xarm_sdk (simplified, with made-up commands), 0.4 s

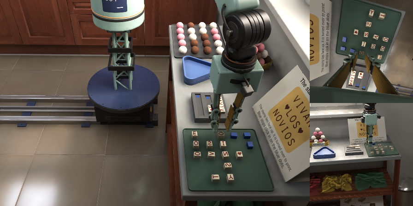R 928 416 58, -1 0 -100, 9 -100 0, 32. Base. Camera 1583 189 751, -73 1 -68, 0 100 1
arm.set_servo_cartesian([928.4, 415.6, 58.4, 179.8, 0.9, 5.4])
arm.set_gripper_position(154)
base.move(0.0, 0.0, 0.0)

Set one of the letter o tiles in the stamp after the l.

arm.set_servo_cartesian([928.4, 415.6, 56.4, 180.0, 0.1, 5.5])
base.move(0.0, 0.1, 0.0)
